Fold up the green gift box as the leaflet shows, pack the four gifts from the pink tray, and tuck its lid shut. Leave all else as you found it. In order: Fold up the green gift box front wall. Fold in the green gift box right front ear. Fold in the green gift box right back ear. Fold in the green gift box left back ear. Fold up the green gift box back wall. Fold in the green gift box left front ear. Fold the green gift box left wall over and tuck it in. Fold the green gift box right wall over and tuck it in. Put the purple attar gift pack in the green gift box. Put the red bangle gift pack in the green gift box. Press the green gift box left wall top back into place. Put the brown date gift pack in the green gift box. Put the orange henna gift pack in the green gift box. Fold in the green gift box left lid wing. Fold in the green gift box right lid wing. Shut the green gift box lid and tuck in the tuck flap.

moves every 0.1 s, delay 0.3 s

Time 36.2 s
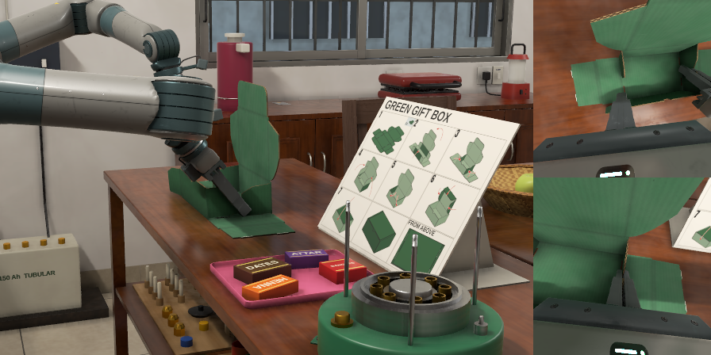C511 R490602667558579521535500406003e466534571 L450581717521597488534481408000e376498784

L494539498
L504537506
L514526516
L522514523e504509500
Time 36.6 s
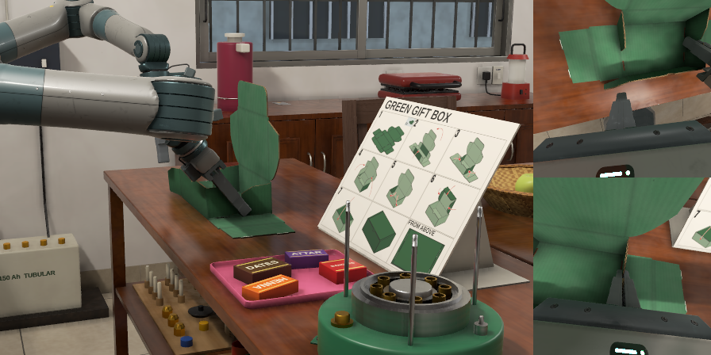C511 R490602667558579521535500406003e466535571 L439588715508598481534480408000e376503786

L530505522501500500500e510505495
L536502517502500500500e518503489
L539501505503500501500e527502482
L539500494503500501500e533500476
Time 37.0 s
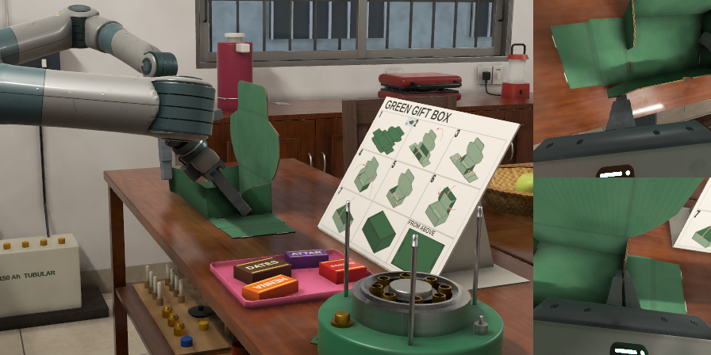C511 R490602667558579521535500406003e466534571 L443596720507598481534479408000e378507786

L536500482503500501500
L530500473503500500500
L521500466503500500500
L511500463503500500500
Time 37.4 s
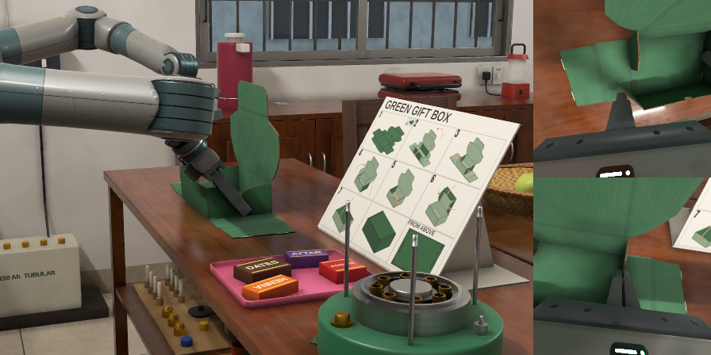C511 R490602667558579521535500406003e466534571 L455596721505598483534482408000e387507779

L501499465
L494499470
L491499477
L490500483e505495493
